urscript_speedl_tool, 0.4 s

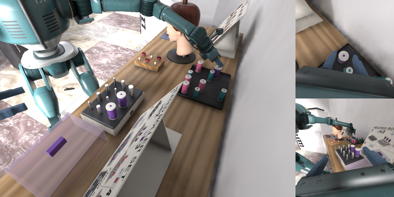R -382 334 315, 79 9 60, 60 -21 -77, 110. L 363 447 682, 70 71 11, 16 0 -99, 49. Base. Camera 550, 0 73 69, 100 0 0

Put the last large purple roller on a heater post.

speedl(in_tool([0.000, 0.000, 0.000, 0.00, 0.00, 0.00]), a=5) # right
rq_move(0) # right
speedl(in_tool([-0.001, -0.002, 0.009, 0.00, 0.00, 0.00]), a=5) # left
rq_move(141) # left
set_base([0.000, 0.000, 0.000])
